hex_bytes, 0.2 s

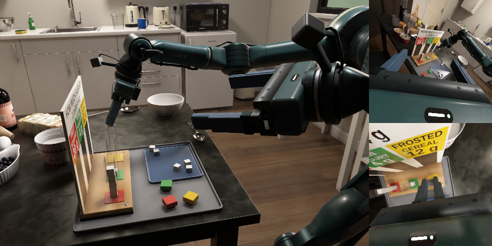R -207 305 724, -42 90 -9, -21 1 98, 15. L 51 137 393, -80 22 55, 52 -20 83, 110. Base. Camera 454, -1 40 91, 100 2 0

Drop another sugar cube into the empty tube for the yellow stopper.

7F77FE813800800800E0B800800800800800800000800800800
